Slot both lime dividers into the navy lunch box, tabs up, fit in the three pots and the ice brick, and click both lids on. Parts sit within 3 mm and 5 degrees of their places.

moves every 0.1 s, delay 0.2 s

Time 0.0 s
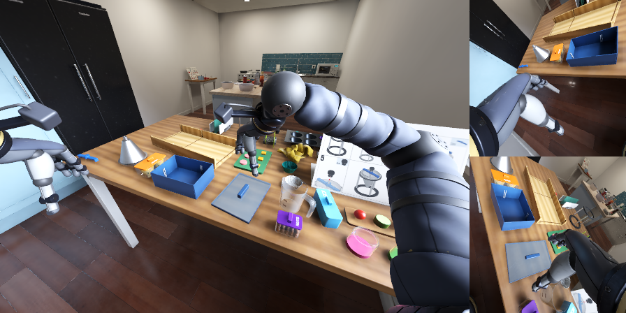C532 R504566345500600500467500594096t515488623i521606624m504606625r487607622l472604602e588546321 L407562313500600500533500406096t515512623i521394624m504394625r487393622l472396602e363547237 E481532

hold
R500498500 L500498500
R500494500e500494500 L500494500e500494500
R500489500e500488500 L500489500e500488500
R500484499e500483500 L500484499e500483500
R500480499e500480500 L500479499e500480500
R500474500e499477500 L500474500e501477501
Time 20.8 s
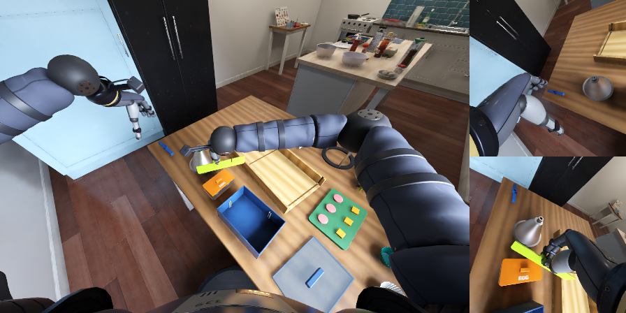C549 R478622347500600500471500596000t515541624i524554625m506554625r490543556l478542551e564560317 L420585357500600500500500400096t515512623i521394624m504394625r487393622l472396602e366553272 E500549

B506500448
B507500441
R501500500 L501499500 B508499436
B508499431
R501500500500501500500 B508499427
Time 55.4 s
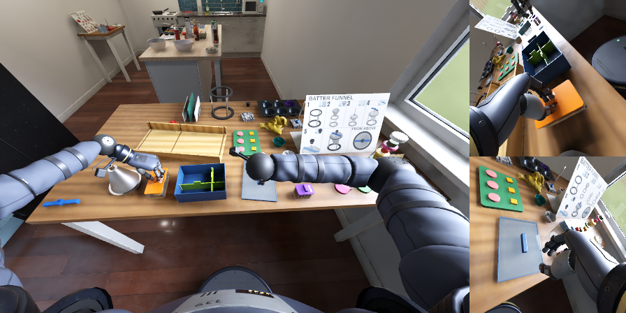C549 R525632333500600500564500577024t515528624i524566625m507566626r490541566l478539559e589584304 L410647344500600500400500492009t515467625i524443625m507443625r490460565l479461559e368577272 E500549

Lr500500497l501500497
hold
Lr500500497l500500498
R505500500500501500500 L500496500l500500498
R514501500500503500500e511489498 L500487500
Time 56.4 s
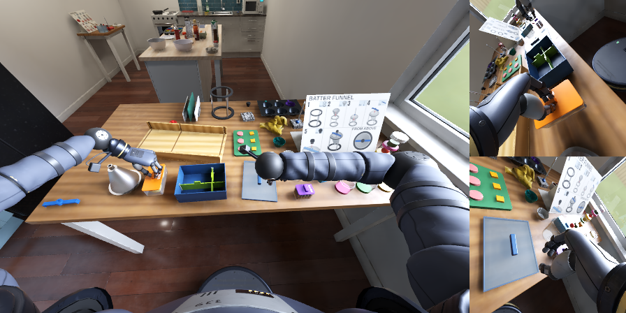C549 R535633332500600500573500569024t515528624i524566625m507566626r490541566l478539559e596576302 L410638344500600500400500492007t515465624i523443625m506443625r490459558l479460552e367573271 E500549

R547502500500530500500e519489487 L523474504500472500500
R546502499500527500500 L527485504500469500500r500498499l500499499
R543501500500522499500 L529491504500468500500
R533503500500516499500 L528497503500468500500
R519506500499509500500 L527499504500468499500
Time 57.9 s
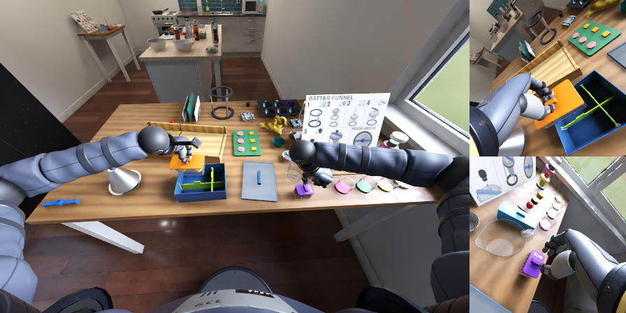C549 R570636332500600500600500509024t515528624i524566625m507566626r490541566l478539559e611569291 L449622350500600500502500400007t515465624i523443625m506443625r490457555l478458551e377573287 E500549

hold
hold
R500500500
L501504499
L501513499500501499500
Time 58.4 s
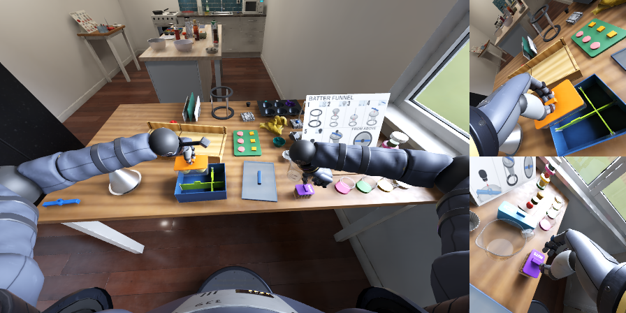C549 R570636333500600500600500509024t515528624i524566625m507566626r490541566l478539559e611569291 L451623350500600500507500400007t515465624i523443625m506443625r490457555l478458551e380575289 E500549

L501521499t501483494
L500525500
L500527500
L500528500e502509498
L500526499
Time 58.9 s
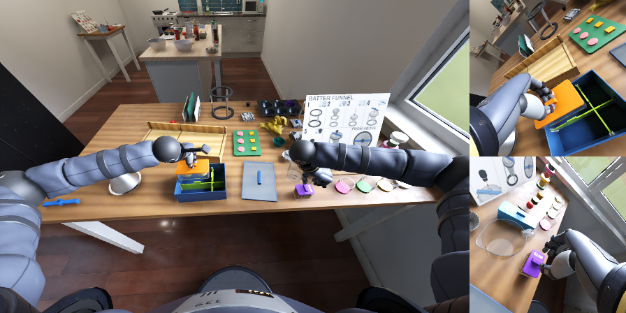C549 R570636333500600500600500509024t515528624i524566625m507566626r490541566l478539559e611569291 L452631350500600500506500400007t515465624i523443625m506443625r490457555l478458551e380578288 E500549

L500523499
L500519500
L500513500
L500507500
hold
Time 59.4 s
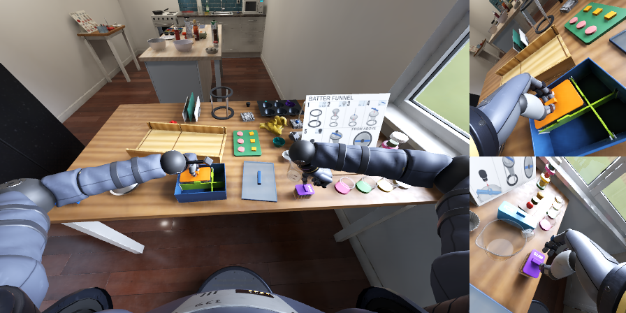C549 R570636333500600500600500509024t515528624i524566625m507566626r490541566l478539559e611569291 L452645350500600500506500400007t515465624i523443625m506443625r490457555l478458551e382584287 E500549

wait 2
Lt500487496i499507498m500506498
L500500500t500496499i500502499m500502499
Lt500501500i500499500m500499500
Lt500502500i500498500m500498500
Lt500503500i500496500m500497500
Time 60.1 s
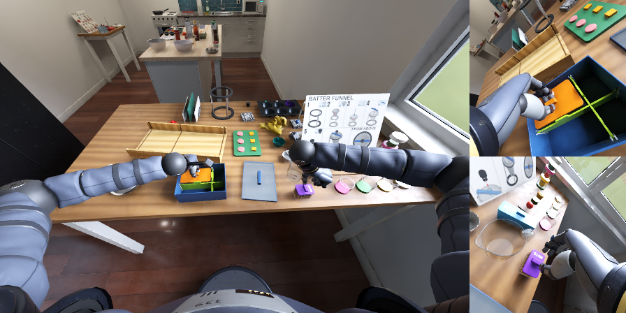C549 R570636333500600500600500509024t515528624i524566625m507566626r490541566l478539559e611569292 L452646350501600500506500400009t515466625i524443625m506443625r490457555l478458551e382585287 E500549

Lt500503500m500496500
hold
Lt500503500
hold
hold
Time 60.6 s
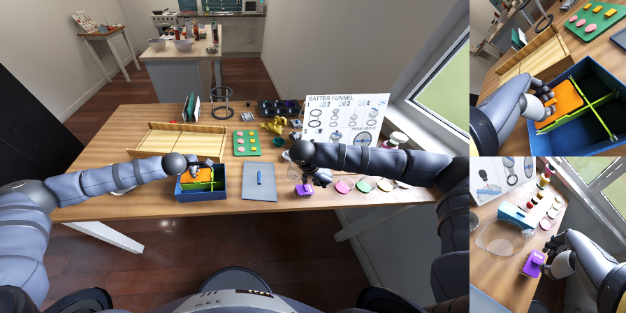C549 R570636333500600500600500509024t515528624i524566625m507566626r490541566l478539559e611569291 L452646350501600500506500400017t515470624i524439625m506438625r490457555l478458551e382585287 E500549

L499500499
hold
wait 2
L500491500
L498482500t501500500
L488476503500501500500t500499500i500499500m500499500r500502504l500501503
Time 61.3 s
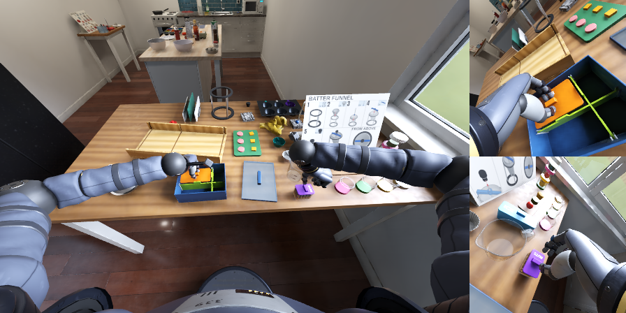C549 R570636333500600500600500509024t515528624i524566625m507566626r490541566l478539559e611569291 L451646350500600500506500400018t515471624i524439625m506438625r490457555l478458551e382585287 E500549

L476477505500503500500t500498500
L462481508500505500500r500502507l501502506e477478481
L452487510499506500500r500500504l500501503
L450491511499507500500r500500504l500500503
L454494510500507500500r500500502l500500502
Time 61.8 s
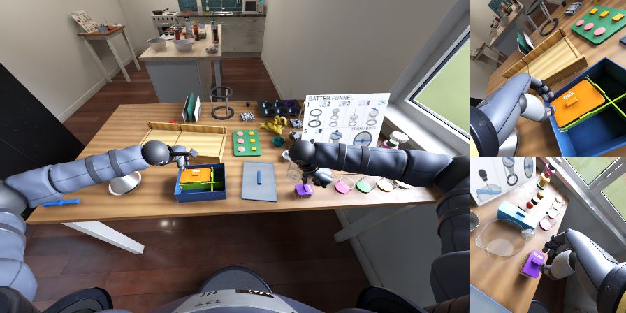C549 R570636333500600500600500509024t515528624i524566625m507566626r490541566l478539559e611569291 L439635353500600500501500400017t515469624i524438625m506437625r490459561l478460555e375577282 E500549

L465496508r500500502
L477497505500502500500r500500502
L489499503l501500501
Lr500501501
L501500500r500501501
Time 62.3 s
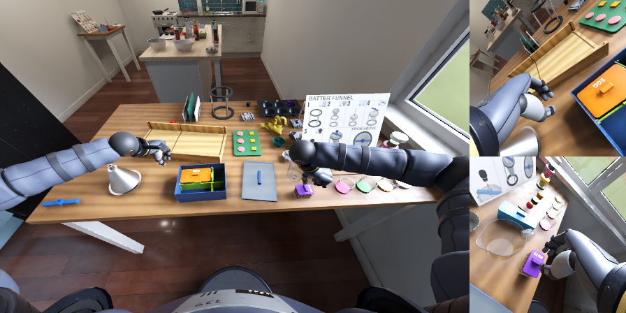C549 R570636333500600500600500509024t515528624i524566625m507566626r490541566l478539559e611569291 L420632357500600499493499400017t515469624i524438625m506437625r490459565l478460558e367571272 E500549

Ll500501501
hold
hold
R500508500
R500517500
R501522499501500500500
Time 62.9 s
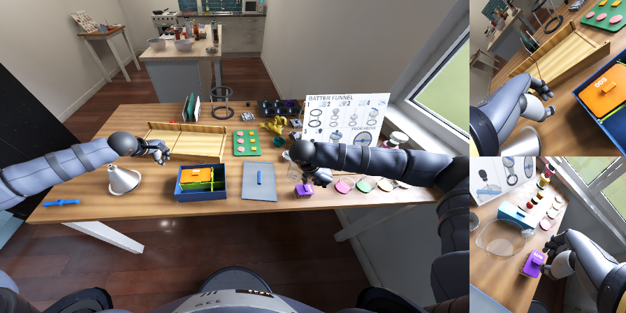C549 R570636333500600500600500509024t515528624i524566625m507566626r490541566l478539559e611569291 L420632357500600499493499400017t515469624i524438625m506437625r490460566l478461559e366571272 E500549

R500521500
R500516500
R500511500e497502502
R500506499
hold
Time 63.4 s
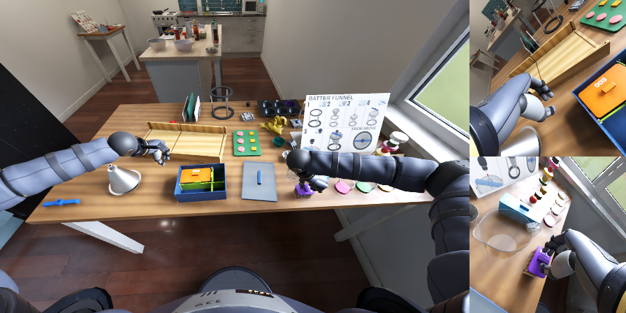C549 R570646333500600500600500509024t515528624i524566625m507566626r490541566l478539559e609573292 L420632357500600499493499400017t515469624i524438625m506437625r490460566l478461559e366571271 E500549

hold
hold
Rt500505500i500496500m500494500
hold
Ri500495500
Rt500505500i500495500m500494500
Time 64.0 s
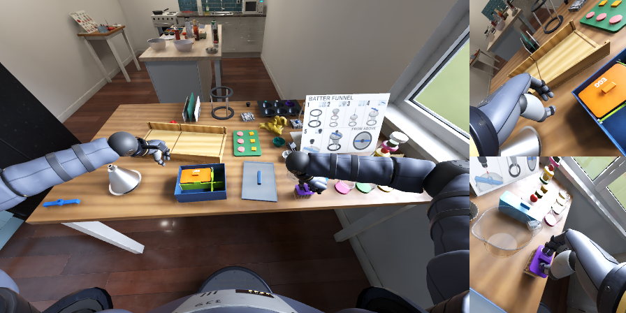C549 R570647333500600501600500509020t515529625i524565625m507564626r490541566l478539559e609573292 L420633357500600499493499400017t515469624i524438625m506437625r490460566l478461559e367571272 E500549

Rt500505500i500495500m500494500
Ri500495500m500494500
Rt499501499i500495500m500499499
Ri500495500
Rt500507498i499498499m499496498r500500499
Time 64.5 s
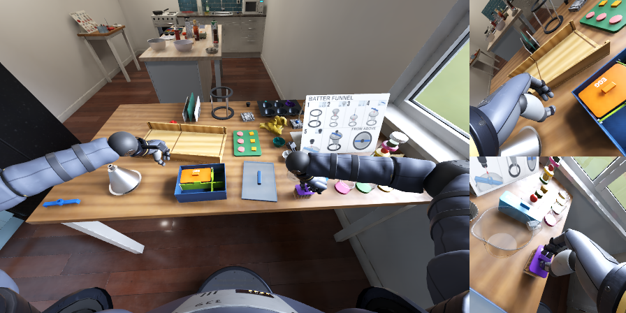C549 R570647333500600501600500509009t515533625i524558626m507557626r490541566l478539559e609573292 L420633357500600499493499400017t515469624i524438625m506437625r490460566l478461559e367571272 E500549

Rt501514497i499497498m499493498r500500497l501501498
Rt502520494i498494497m499491497
Rt502520493i498492497m499490496r500500497l501501497
Rr500500497
Rl500500498
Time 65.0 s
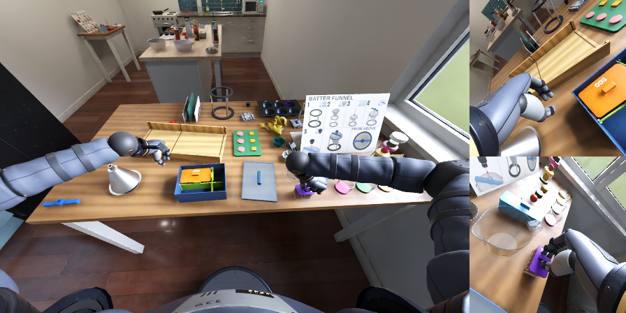C549 R570647332500600501600500509007t515535625i524557625m506557626r490541563l479540557e609573292 L420633357500600499493499400017t515469624i524438625m506437625r490460566l478461559e367571272 E500549

Rt502518494r500500497l500500498
hold
Rr500500497l500501498
R500496500 L495500500
R500487500r500501497l500501498 L487500500500501500500
R500475501 L475499500500502500500
R500464500 L464499499501503500500
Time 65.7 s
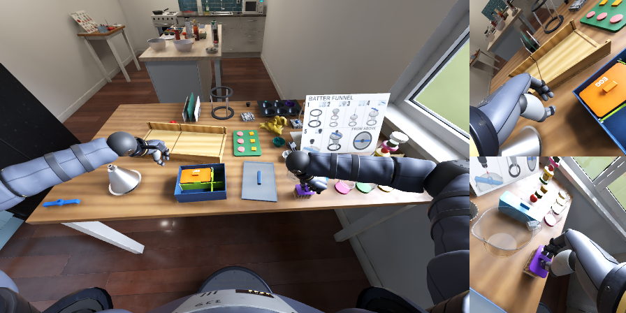C549 R570646332500600500600500509007t515535625i523557625m506556626r490541559l479541553e609573292 L419633357500600499492499400017t515469624i524438625m506437625r490460566l478461559e366571271 E500549

R495457501500498500500t501518494r499501499l500501498e504478501 L459499499501503500500
R488452502500493500500e498467507 L461499499500503500500
R476456505500487500500e489459515 L468499500500503500500
R463465508499482500500e480457520 L476500501
R454476510499478499500e471461524 L485501500500501500500
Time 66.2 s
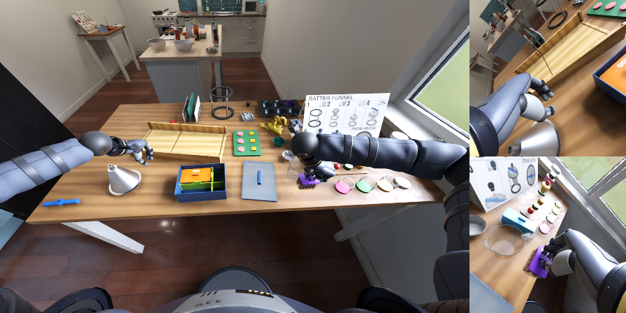C549 R566625333500600501599500516007t515535625i523557625m506556626r490542556l478542551e611563293 L400632357500600500487500401017t515469624i524438625m506437625r490460566l478461559e362567263 E500549

R450485511500475499500e467471523 L494501500
R448491511500473500500 L499500500
R448495511500472501500
R448498511500471501500
R447499511500470501500e472496514
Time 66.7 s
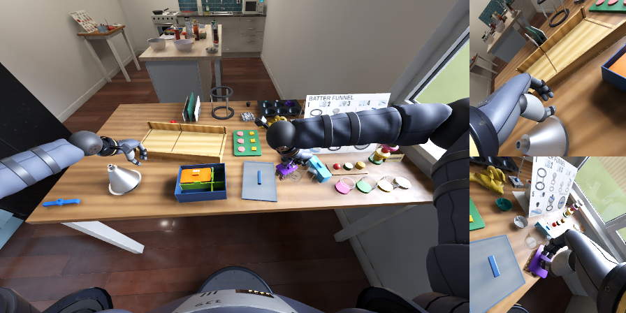C549 R541615339501600500582499557007t515535625i523557625m506556626r490542556l478542551e596546304 L395632357500600500485500401017t515469624i524438625m506437625r490460566l478461559e361566260 E500549

R446500511500470500500e472495513
R447500512501470500500e476502511
R447500511501471501500
R447500511500473501500
R447501512500475501500
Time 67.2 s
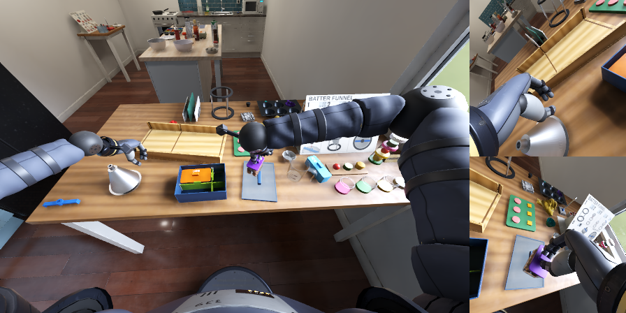C549 R513615345501600500540500592007t515535625i523557625m506556626r490542556l478542551e581545311 L395632357500600500486500401017t515469624i524438625m506437625r490460566l478461559e361566261 E500549

R447504512500477501500t500518494r500501499e470505508
R449507511500481501500e469506507
R453511510500486501500e468509506
R465514508501491501500
R482516504
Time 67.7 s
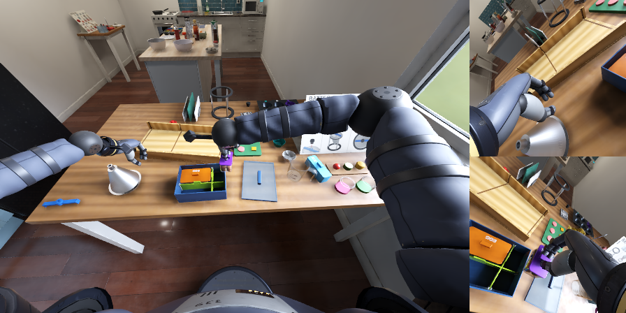C549 R484617350500600499499501600007t515535625i523557625m506556626r490543556l478542551e565548316 L395632357500600500486500401017t515469624i524438625m506437625r490460566l478461559e361566260 E500549

R495514502
R500507501
hold
hold
hold
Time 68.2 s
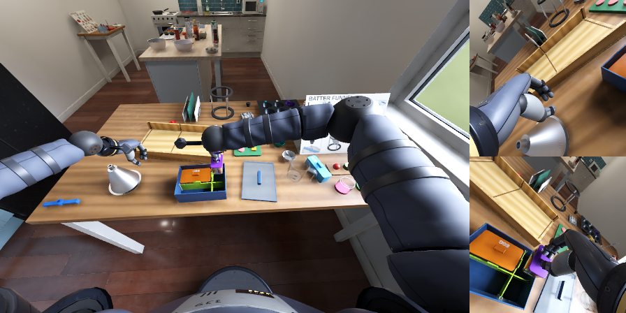C549 R477623352500600500494500600007t515535625i523557625m506556626r490543556l478542551e556553317 L395632357500600500486500401017t515469624i524438625m506437625r490460566l478461559e361566260 E500549

R501509500
R502518500500499500500
R501525499
R500527500e496514500
R500528500e493515500
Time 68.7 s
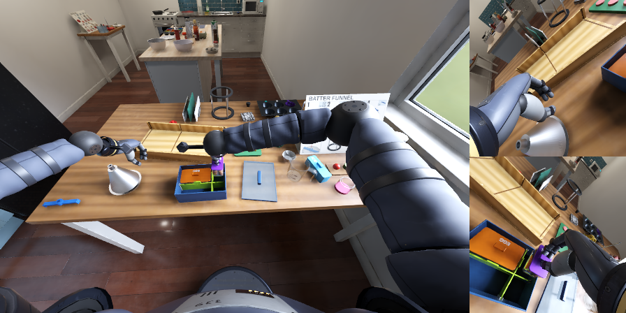C549 R477629352500600500493500600007t515535625i523557625m506556626r490543556l478542551e556555317 L395632357500600500486500401017t515469624i524438625m506437625r490460566l478461559e361566261 E500549

R500527500e496515499
R500525499e497516499
R500521500500500500500e497513499
R501517499e498511499
R501510500e499506499
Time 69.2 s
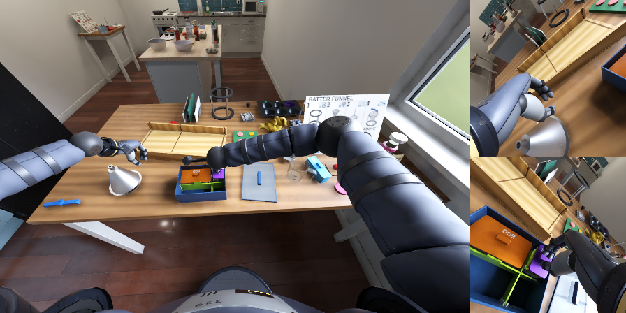C549 R477643352500600500493500600007t515535625i523557625m506556626r490543556l478542551e554564317 L395633357500600500486500401017t515469624i524438625m506437625r490460566l478461559e361566261 E500549

Re498502500
R500503500
R500503500
hold
Rt500514496i499493498m500493497
